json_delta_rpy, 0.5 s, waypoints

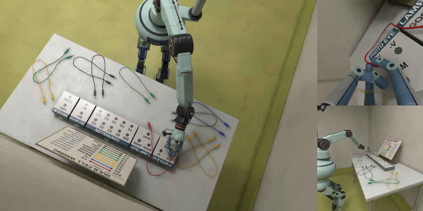R 790 141 94, 87 -14 -48, -48 7 -88, 15, tips 0 28 101, 9 7 147, -7 1 146. Base. Camera 990 -76 1531, -31 8 -95, -10 99 11

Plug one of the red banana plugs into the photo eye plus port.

{"arm": {"position": {"x": -0.6, "y": 0.4, "z": 0.9}, "grip": 0.17, "thumb": {"thumb_x": 0.0, "thumb_y": -1.0, "thumb_z": -2.0}, "index": {"index_x": 4.0, "index_y": 6.0, "index_z": -0.4}, "middle": {"middle_x": -6.3, "middle_y": 3.3, "middle_z": -0.1}}, "base": {"forward": 0.0, "left": 0.1, "turn_left": 0.0}}
